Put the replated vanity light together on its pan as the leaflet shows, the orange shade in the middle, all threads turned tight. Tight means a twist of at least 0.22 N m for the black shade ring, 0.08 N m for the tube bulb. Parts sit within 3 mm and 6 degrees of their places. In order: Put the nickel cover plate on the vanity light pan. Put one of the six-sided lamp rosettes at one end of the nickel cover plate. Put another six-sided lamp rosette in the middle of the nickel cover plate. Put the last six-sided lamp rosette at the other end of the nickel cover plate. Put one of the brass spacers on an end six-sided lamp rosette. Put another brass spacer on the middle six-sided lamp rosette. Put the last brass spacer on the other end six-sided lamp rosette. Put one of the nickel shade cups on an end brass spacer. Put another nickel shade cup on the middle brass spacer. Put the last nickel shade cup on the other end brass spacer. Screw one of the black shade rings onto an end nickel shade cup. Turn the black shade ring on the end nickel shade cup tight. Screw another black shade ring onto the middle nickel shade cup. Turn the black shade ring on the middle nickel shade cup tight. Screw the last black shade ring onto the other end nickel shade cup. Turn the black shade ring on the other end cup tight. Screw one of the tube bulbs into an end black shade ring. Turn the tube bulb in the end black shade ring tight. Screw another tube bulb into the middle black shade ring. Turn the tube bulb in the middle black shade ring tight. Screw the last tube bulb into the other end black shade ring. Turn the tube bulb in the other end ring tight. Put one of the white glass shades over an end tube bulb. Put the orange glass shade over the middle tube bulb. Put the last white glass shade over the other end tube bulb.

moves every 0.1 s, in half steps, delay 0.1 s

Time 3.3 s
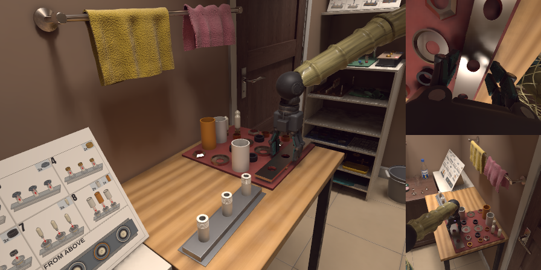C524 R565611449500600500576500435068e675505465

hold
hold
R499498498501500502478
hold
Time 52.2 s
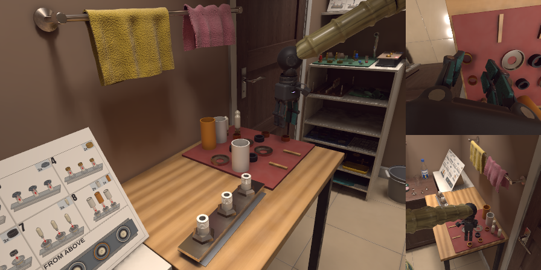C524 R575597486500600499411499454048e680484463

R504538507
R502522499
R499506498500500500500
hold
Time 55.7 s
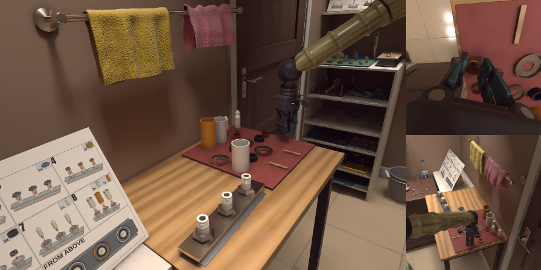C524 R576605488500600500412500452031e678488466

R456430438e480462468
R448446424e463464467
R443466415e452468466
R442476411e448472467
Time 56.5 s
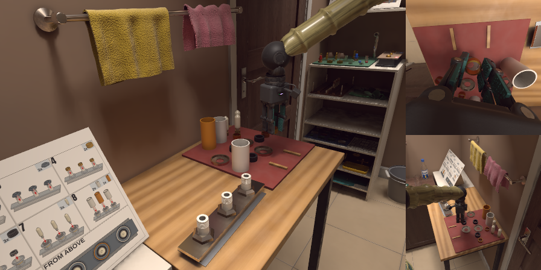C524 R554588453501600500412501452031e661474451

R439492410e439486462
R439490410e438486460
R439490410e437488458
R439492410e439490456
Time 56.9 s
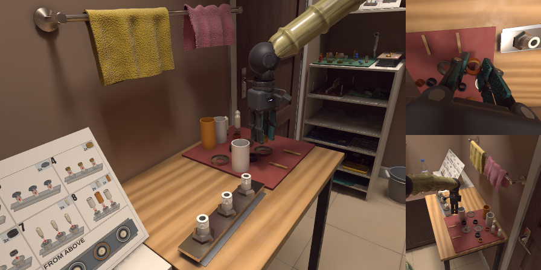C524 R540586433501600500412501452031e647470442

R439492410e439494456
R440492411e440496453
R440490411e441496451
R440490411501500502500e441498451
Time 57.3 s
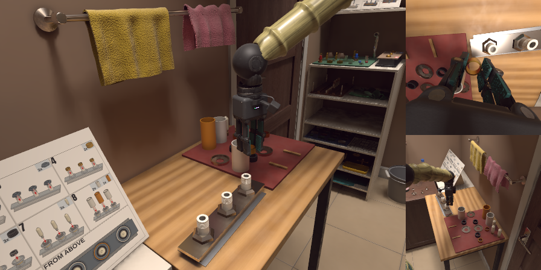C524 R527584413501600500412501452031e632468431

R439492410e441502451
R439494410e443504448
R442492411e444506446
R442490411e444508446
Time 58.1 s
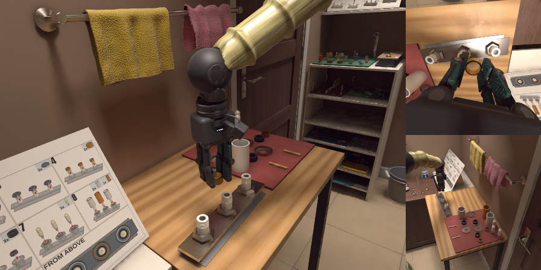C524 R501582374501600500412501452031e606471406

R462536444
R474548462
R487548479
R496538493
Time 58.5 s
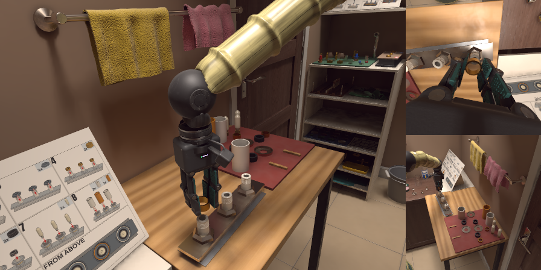C524 R494590363501600500412501452031e595477397

R499522498
R500506500
hold
hold
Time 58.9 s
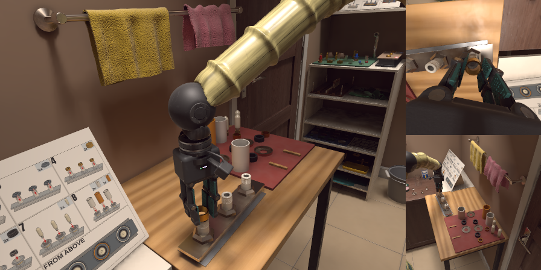C524 R493594362500600500412500452031e593479396

hold
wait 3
R502500501
hold
hold
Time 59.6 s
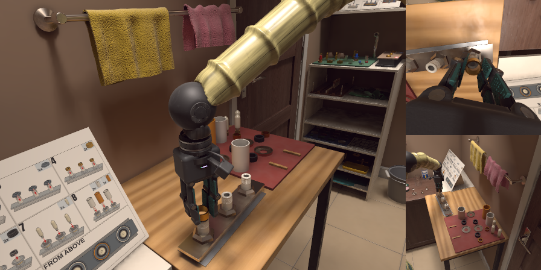C524 R493594363500600500412500452031e593478397

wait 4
R500502500
R500506500
R501510502
R501510502
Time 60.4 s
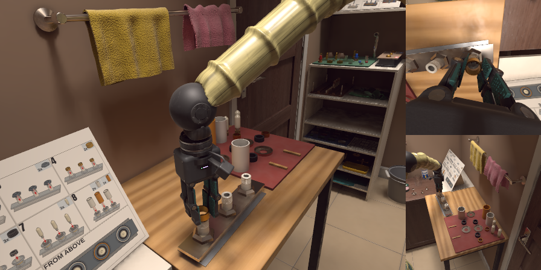C524 R494595363500600500412500452031e593479397

R500508500
R499508498e497506505
R499510498
R500510500
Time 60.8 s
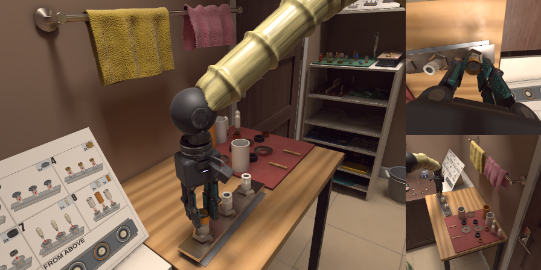C524 R494597363500600500412500452031e592480397

R500510500
R502510499
R500510500
R500508500
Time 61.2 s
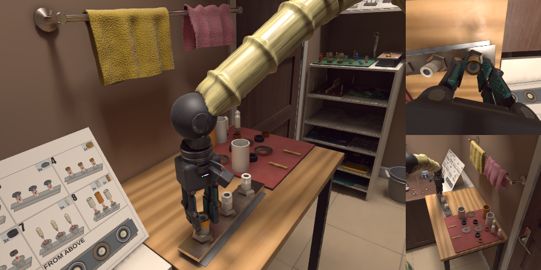C524 R494600363500600500412500452031e591481397

R500508500
R502510499
R502510499
R500510500
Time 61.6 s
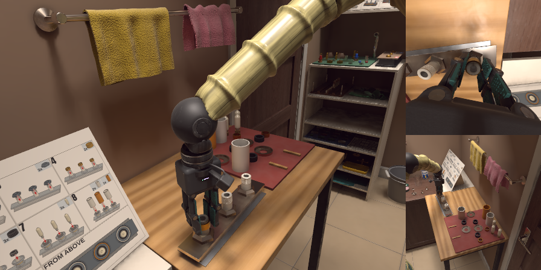C524 R494602363500600500412500452031e591481397

R500510500
R500510500
R500508500
R500508500
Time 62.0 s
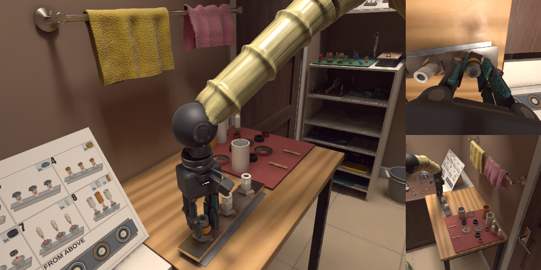C524 R494604363500600500412500452031e590482397

R500508500
hold
hold
R500500500500500500514
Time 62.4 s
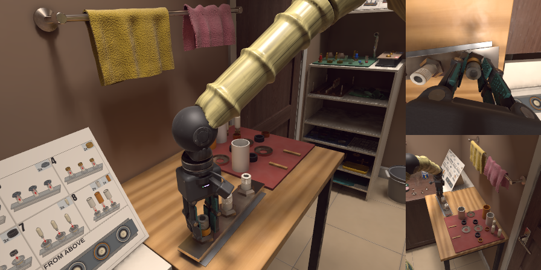C524 R494606363500600500412500452031e589483397

hold
hold
hold
hold
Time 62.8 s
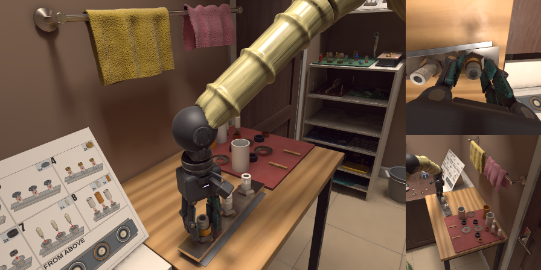C524 R493606363500600500412500452045e589483397

hold
R502472499e512490507
R503444503e524478510
R510418518500504500500e539466513
R517410535500508500500e549460519
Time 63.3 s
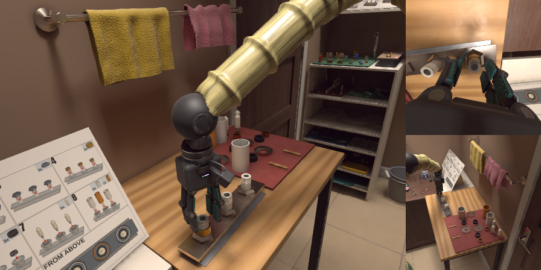C524 R494597364500600500412500453045e592481398

R527418555500512500500e556458527
R535432575500516500500e561462536
R543454587499520498500e561470542
R545470595499520498500e557476543
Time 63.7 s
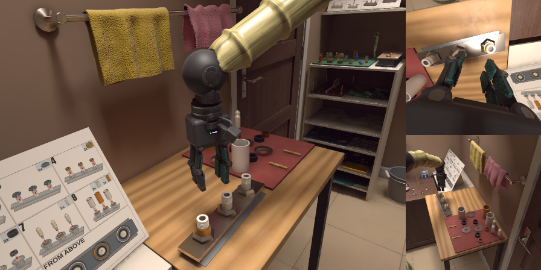C524 R501581378499600500407499462045e604472404

R546486597500520500500e552480543
R546494597500522500500e550486541
R548504598501522498500e546490541
R548510598501522498500e543494539
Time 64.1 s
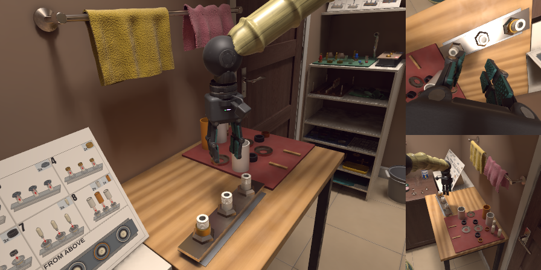C524 R511578399499600499402499478045e616467414

R548514596502522499500e541496538
R546514597502522499500
R548514598500520500500
R546514597500520500500e538502537
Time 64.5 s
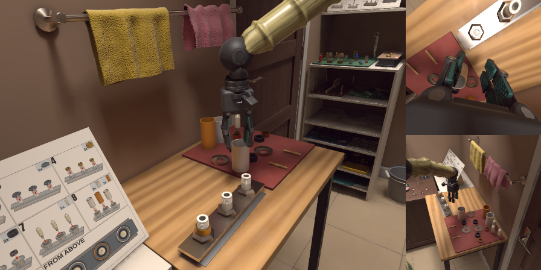C524 R521581421500600500400500495045e626466422

R548514596502522499500e536506537
R548516596501522498500
R548516596501520498500
R546516599502522499500e533508534
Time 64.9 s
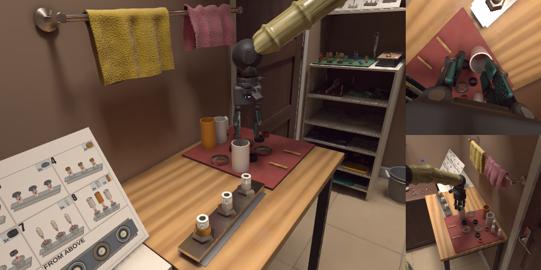C524 R532584443500600499401500511045e635467431

R548516598502522499500e534512536
R548514596500520500500e531512533
R546514597500522500500e530512531
R546514597502522499500e526514532
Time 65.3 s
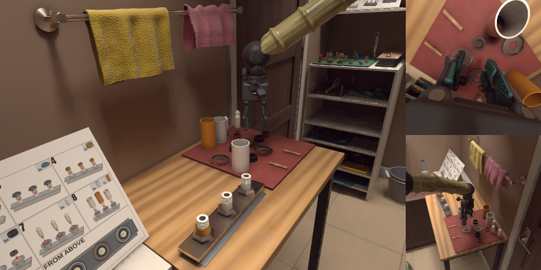C524 R542588465500600499404500527045e642470439

R548516596502520499500e526516530
R548516596502520499500e524518530
R545518593502520499500e519520530
R543526587502520499500e514522531
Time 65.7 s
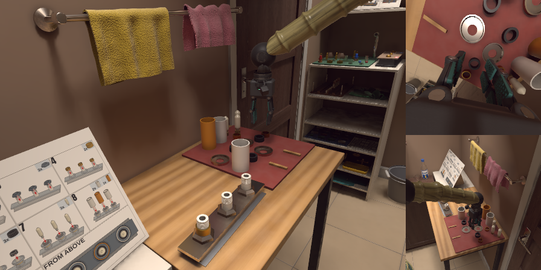C524 R553591486500600499409500542045e649474446

R533540569502516499500e504526528
R524550551502512499503e495528525
R512548528
R504540507
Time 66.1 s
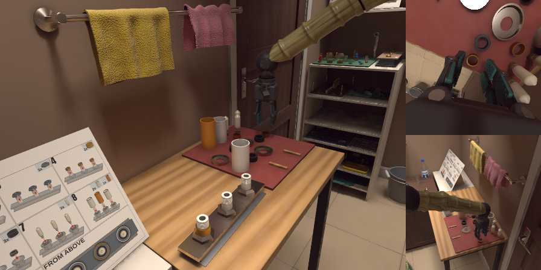C524 R559601501500600499415500552045e650480453

R499522498
R499506498
hold
hold
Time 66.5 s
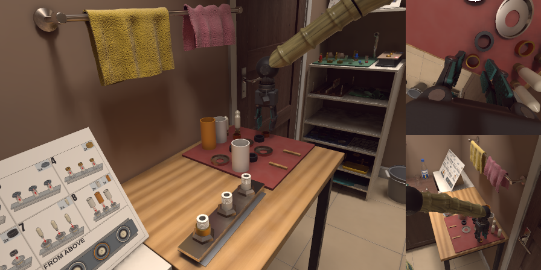C524 R559605501500600500415500552048e648482454

hold
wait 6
R502516499
R502534499
R500538500
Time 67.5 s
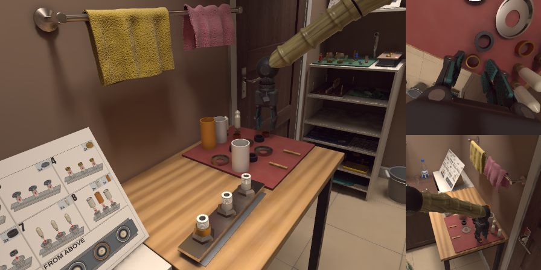C524 R560606501500600500414500552048e648482455

R500528500
R501514498e498510509
R499504498
hold
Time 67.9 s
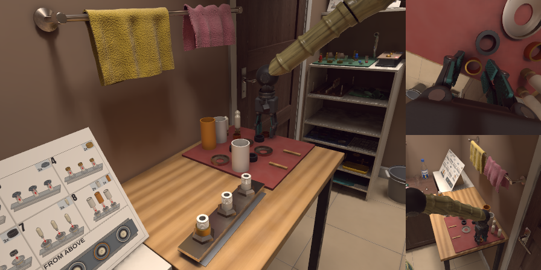C524 R560613501500600500414500552048e646485456

R500498500500502500472
hold
hold
hold
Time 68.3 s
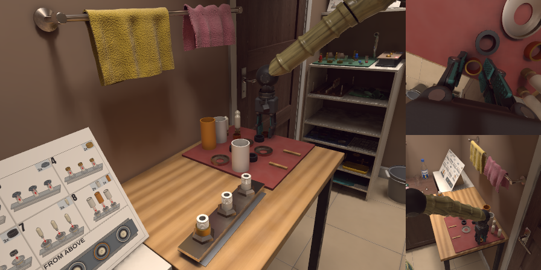C524 R560613501500600500415500553031e646485456

hold
hold
R499474498
R496446495500498500500
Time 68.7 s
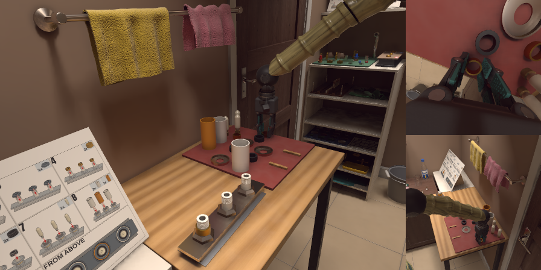C524 R560613501500600500415500553030e646485456

R492422481e521468479
R486412469500496500500e521462473
R479418450500492500500e512460465
R469430432499490498500e503464461
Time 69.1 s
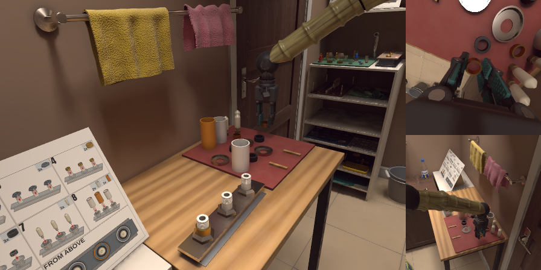C524 R558598498500600500414500551030e650478452

R464444421499488498500
R462458413498488501500
R460470410498488501500e485474463
R459480406500486500500e480480466
